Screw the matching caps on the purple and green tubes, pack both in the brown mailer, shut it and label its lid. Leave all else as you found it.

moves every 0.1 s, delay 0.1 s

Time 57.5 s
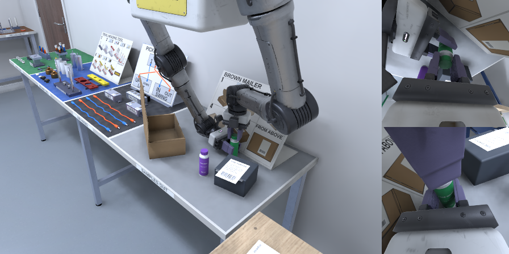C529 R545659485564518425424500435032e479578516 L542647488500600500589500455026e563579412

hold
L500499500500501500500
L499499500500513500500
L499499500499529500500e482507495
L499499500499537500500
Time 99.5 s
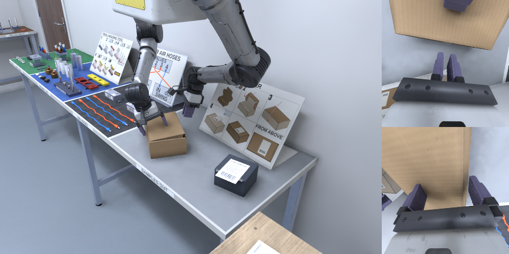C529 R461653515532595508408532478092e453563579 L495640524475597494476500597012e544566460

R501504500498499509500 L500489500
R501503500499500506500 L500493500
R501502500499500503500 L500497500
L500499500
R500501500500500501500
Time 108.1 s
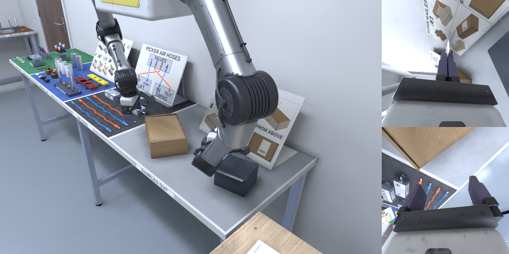C529 R436641525503599517483517403092e406564586 L528630466536505593497600496000e527558383

hold
hold
hold
R500500500498485498460 L496495505504495501500
R500500500497470496460 L491490512510489503500
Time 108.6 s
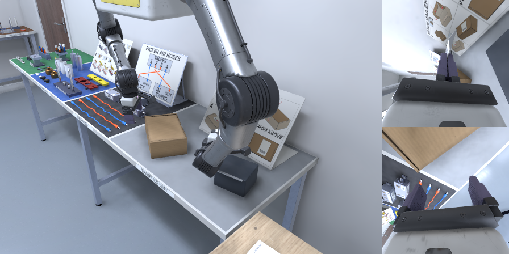C529 R438641524503599517483517403092e407564586 L528630465536505593497600496000e527558382

R499500500496461495460 L485485521515481505500
R501500499496456494460e470504488 L479482527518474505500
R501499499496453494460 L475481531518469505500
R501499498496452494460 L473483531517467504500
R502498499497451494500 L473485531515465502500
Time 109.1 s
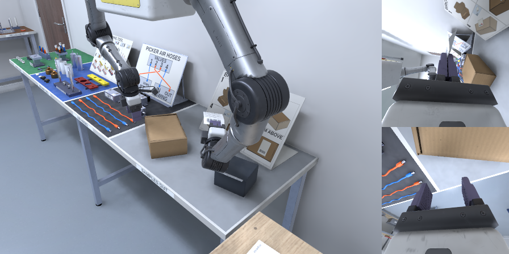C529 R438641523502599511554508416060e393566581 L519622476499480598486597519000e536561392

R503498499497451495500e475504483 L473488531512464500500
R503498498496451496500 L473490530509463498500
R503497497496451497500 L472493529507463495500
R505496497496450497500e481504479 L473495529505463492500e519505553
R506496497497450497500e482505476 L473498529503464490500
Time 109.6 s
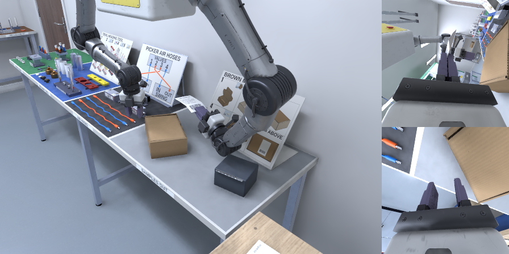C529 R439640522502600506600498493033e381568572 L504615492440463571471593524000e548566415

R506495496497451498500e485506475 L473501529501465487500
R508494495497451499500e487507474 L475503529500466484500
R509493494498450499500e489508471 L476506530499468482500
R510492493498450499500e491509467 L475510529498469479500
R512491492498451500500e493509464 L476516529497472477500
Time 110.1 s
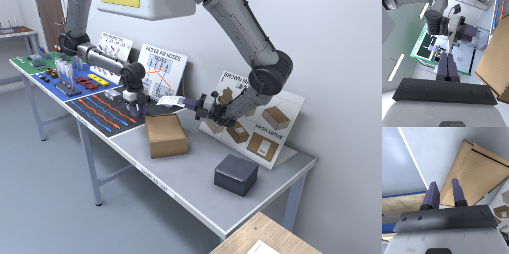C529 R444636520501600502557497582029e372572554 L489617509402486513487599508000e556563455

R513490492498454500500e497510462 L480522528497476477500
R514491490499459500500e500510462 L485529521497482480500
R513493490499465501500 L489532514498488486500
R511500491500476501500 L494529507499493492500
R507508494500487500500 L497523503
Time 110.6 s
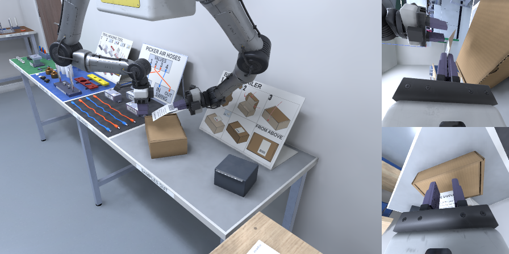C529 R450632516500600500488500599029e372576538 L481629520404518479518598504000e548561479

R503507497500495500500 L499513500
hold
hold
hold
R506506501 L501508500
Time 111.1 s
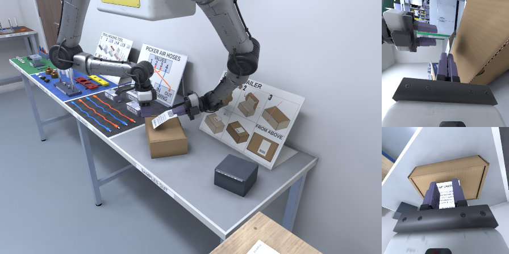C529 R452634514500600500476500597029e374577534 L480636521405521476520598505000e543564482

R513513503 L502517501
R519521504 L502521501
R519526504 L502520500
R513527503 L502515500
R505524501 L501510500
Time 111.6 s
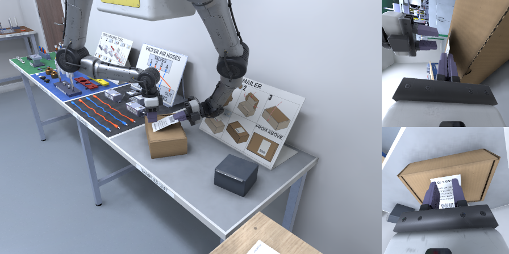C529 R459643515500600500476500597029e381580534 L481644521405521476520598505000e533568485

R501519500 L500505500
R500513500 L500502500500500500514
R500506500 L501500500
hold
hold
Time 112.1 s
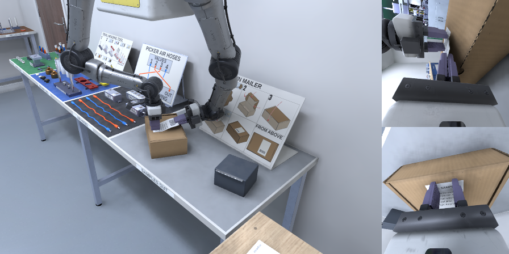C529 R460651516500600500476500597029e384581534 L481646521405521476520598505000e528569486

R500503500
hold
hold
hold
L506498503500509500500
